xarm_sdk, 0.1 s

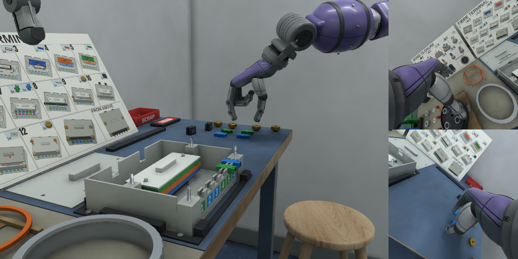R 387 -264 68, 0 0 -100, 100 9 0, 25, tips 15 19 125, 15 75 126, 6 43 74, -10 40 66. L 411 353 255, 0 0 -100, -100 0 0, 96, tips 15 12 123, 21 -106 124, 4 -106 125, -13 -107 122. Base. Camera 153 520 245, 41 -87 -25, -90 -43 -1
right.set_servo_cartesian([386.7, -264.2, 67.7, -179.8, -0.1, 94.9])
right.set_gripper_position(217)
right.move_thumb(14.8, 19.5, 124.7)
right.move_index(14.8, 74.7, 125.8)
right.move_middle(6.1, 43.4, 73.9)
right.move_ring(-10.0, 40.1, 65.9)
left.set_servo_cartesian([411.5, 352.8, 255.1, -180.0, 0.0, -90.0])
left.set_gripper_position(850)
left.move_thumb(15.0, 12.0, 123.1)
left.move_index(21.1, -105.7, 124.2)
left.move_middle(3.9, -106.2, 125.3)
left.move_ring(-12.6, -106.9, 121.5)
base.move(0.0, 0.0, 0.0)

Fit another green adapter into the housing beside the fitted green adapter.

right.set_servo_cartesian([397.4, -320.4, 53.7, -179.9, 0.0, 95.5])
right.set_gripper_position(221)
right.move_thumb(14.9, 20.1, 124.7)
right.move_index(14.7, 74.0, 126.0)
right.move_middle(6.0, 43.5, 74.2)
right.move_ring(-10.0, 40.2, 65.2)
left.set_servo_cartesian([411.5, 352.9, 255.0, -180.0, 0.1, -90.0])
base.move(-0.2, 0.1, 0.0)
